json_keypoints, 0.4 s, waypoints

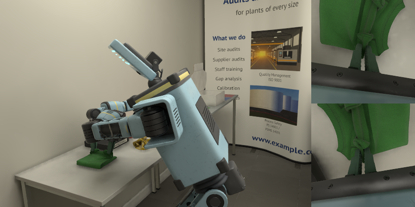R 555 -149 55, -4 24 -97, 20 95 23, 8. L 439 -122 57, 25 16 -96, -18 -96 -20, 9. Base. Camera -206 1233 616, 25 -95 -19, -97 -25 -4
{"right": {"points": [559.5, -178.2, 171.0, 551.7, -162.6, 51.5, 557.3, -136.2, 57.8]}, "left": {"points": [409.5, -140.9, 171.4, 436.8, -136.1, 53.8, 442.1, -108.3, 59.7]}, "base": [0.0, 0.0, 0.000]}

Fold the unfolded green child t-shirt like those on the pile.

{"right": {"points": [558.8, -188.0, 153.5, 550.9, -169.9, 34.3, 556.5, -143.5, 41.2]}, "left": {"points": [407.1, -149.6, 153.7, 435.1, -142.9, 36.4, 440.1, -115.4, 42.6]}}
